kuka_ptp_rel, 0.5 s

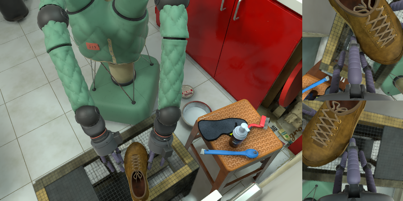R joints -23 89 1 45 -7 24 -63, 718 242 576, 36 41 -84, 93 -12 34, 41. L joints 25 51 12 70 0 22 -22, 675 371 573, 37 -15 -92, 8 -98 19, 48. Torso joints 21. Camera 966 466 1451, -53 -16 -83, -21 98 -5

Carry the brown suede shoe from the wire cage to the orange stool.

R: PTP_REL {A1 -6.24, A2 -11.41, A3 7.76, A4 12.72, A5 -13.19, A6 -8.54, A7 19.06}
R: GRIP(41.5)
L: PTP_REL {A1 5.61, A2 -11.02, A3 3.59, A4 10.75, A5 8.13, A6 -2.70, A7 -13.30}
L: GRIP(47.9)
